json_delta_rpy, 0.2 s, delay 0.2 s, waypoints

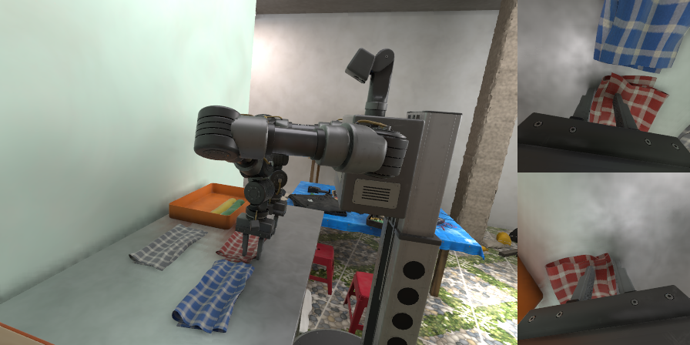R 360 -24 14, 5 0 -100, -100 7 -5, 35. L 375 176 14, 4 0 -100, 100 -7 4, 35. Base. Camera 219 959 452, 19 -96 -21, -97 -21 8

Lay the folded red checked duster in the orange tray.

{"right": {"position": {"x": 3.1, "y": -0.9, "z": -2.0}, "rotation": {"roll": 0.1, "pitch": 0.8, "yaw": 0.0}, "grip": 0.24}, "left": {"position": {"x": 2.8, "y": -0.1, "z": -2.1}, "rotation": {"roll": 0.0, "pitch": -0.3, "yaw": 0.0}, "grip": 0.24}}
